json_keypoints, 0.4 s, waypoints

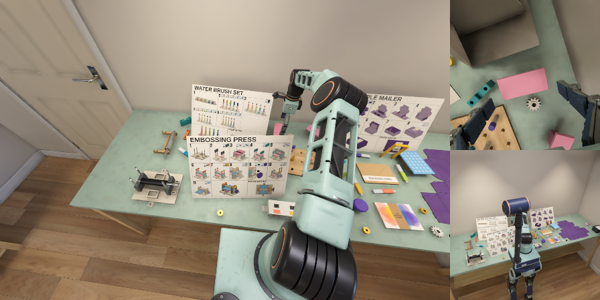R 695 -104 91, 0 -1 -100, 99 -15 0, 126. Base. Head 6 53. Camera -6 143 755, 60 6 -80, 11 -99 0
{"arm": {"points": [694.8, -102.9, 211.3, 622.4, -93.5, 91.2, 767.2, -114.7, 91.3]}, "base": [0.0, 0.0, 0.000], "head": [0.106, 0.926]}

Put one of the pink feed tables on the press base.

{"arm": {"points": [691.3, -103.3, 175.2, 620.6, -92.6, 54.2, 765.0, -116.1, 56.3]}, "base": [0.0, -0.7, 0.000]}
